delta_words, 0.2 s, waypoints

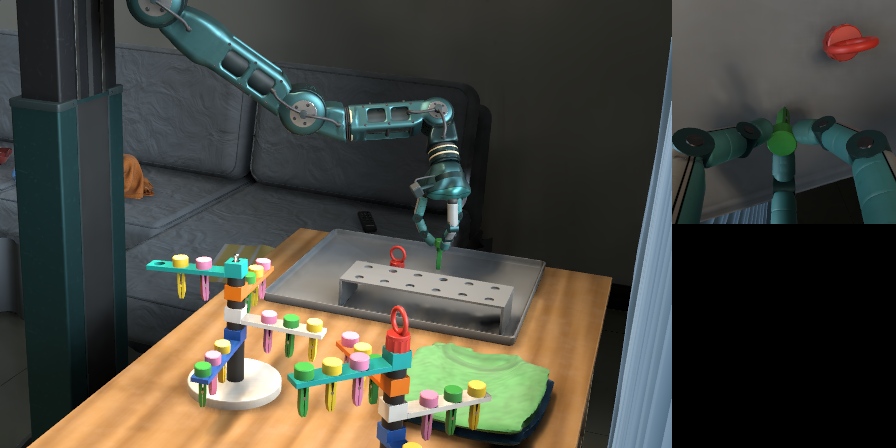R 237 633 1808, 0 100 0, -29 0 96, 18, tips 0 -19 152, 14 8 152, -14 8 152. Base. Camera 702, 1 32 95, 100 -5 0

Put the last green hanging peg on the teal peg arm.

R left 4 up 16 near 11 close 15t500509496i489493494m511493494 B500500500
